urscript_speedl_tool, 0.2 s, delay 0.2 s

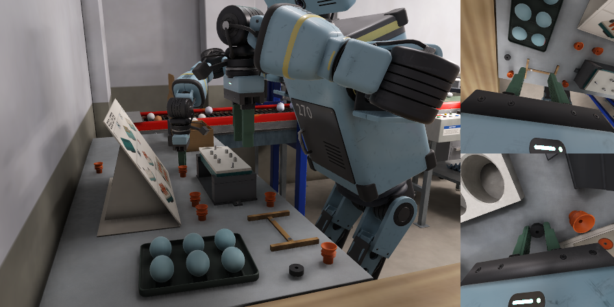R -175 391 1256, -1 100 0, 0 0 -100, 27. L 23 165 715, 1 100 0, -27 0 96, 46. Base. Camera 404, 0 27 96, 100 2 0

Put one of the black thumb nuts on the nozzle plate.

speedl(in_tool([0.035, 0.010, -0.151, 0.01, 0.01, -0.25]), a=5) # right
rq_move(206) # right
speedl(in_tool([0.000, 0.000, 0.000, 0.00, 0.00, 0.00]), a=5) # left
rq_move(148) # left
set_base([0.000, 0.000, 0.00])
